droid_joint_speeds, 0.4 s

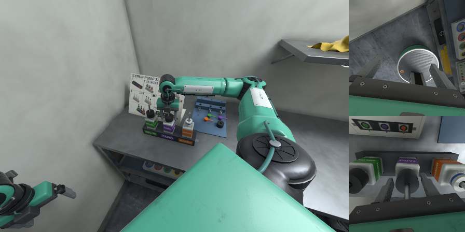R joints 74 65 -75 118 -96 94 97, 498 -327 161, 0 0 -100, -71 -71 0, 62. L joints 53 53 -59 129 73 -103 68, 437 232 119, 0 0 -100, 0 -100 0, 110. Torso joints 676. Base. Head -40 44. Camera 118 -53 630, 55 -46 -70, -64 -77 0

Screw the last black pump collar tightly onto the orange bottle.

[0.08, 0.00, 0.06, 0.01, 0.10, 0.11, 0.01, 0.44, 0.00, 0.00, 0.00, 0.00, 0.00, 0.00, 0.00, 0.00, 0.000, 0.000, 0.000, 0.000, 0.00, 0.00]
